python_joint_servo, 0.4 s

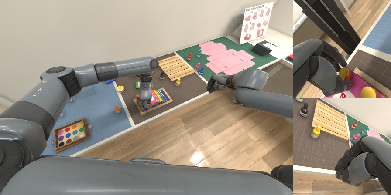R joints 43 100 -72 128 40 -35 67, 521 -322 154, 1 1 -100, 100 8 1, 0, tips 16 41 123, 24 52 125, 6 50 124, -13 41 61. L joints 65 33 -71 85 109 -98 -111, 456 46 84, -4 0 -100, 100 9 -4, 28, tips 17 -25 123, 26 -70 124, 6 -70 125, -13 -42 57. Torso joints 697. Base. Head 4 56. Camera 121 5 639, 56 4 -83, 7 -100 0
right.servo_j([0.754, 1.742, -1.249, 2.236, 0.706, -0.611, 1.161])
right.gripper.move(0.000)
right.move_thumb(0.016, 0.041, 0.123)
right.move_index(0.024, 0.052, 0.125)
right.move_middle(0.006, 0.050, 0.124)
right.move_ring(-0.013, 0.041, 0.061)
left.servo_j([1.137, 0.580, -1.245, 1.492, 1.904, -1.709, -1.931])
left.gripper.move(0.028)
left.move_thumb(0.017, -0.025, 0.123)
left.move_index(0.026, -0.070, 0.124)
left.move_middle(0.006, -0.070, 0.125)
left.move_ring(-0.013, -0.042, 0.057)
torso.move(0.697)
base.move(0.000, 0.000, 0.000)
head.move(0.068, 0.977)

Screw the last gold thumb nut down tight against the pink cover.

right.servo_j([0.754, 1.742, -1.248, 2.238, 0.705, -0.613, 1.162])
right.move_thumb(0.017, 0.045, 0.122)
right.move_index(0.024, 0.050, 0.124)
right.move_middle(0.006, 0.050, 0.123)
right.move_ring(-0.013, 0.042, 0.061)
left.servo_j([1.092, 0.643, -1.203, 1.541, 1.922, -1.612, -1.777])
left.gripper.move(0.033)
left.move_thumb(0.016, -0.023, 0.123)
left.move_index(0.026, -0.071, 0.124)
left.move_middle(0.006, -0.071, 0.124)
left.move_ring(-0.013, -0.040, 0.066)
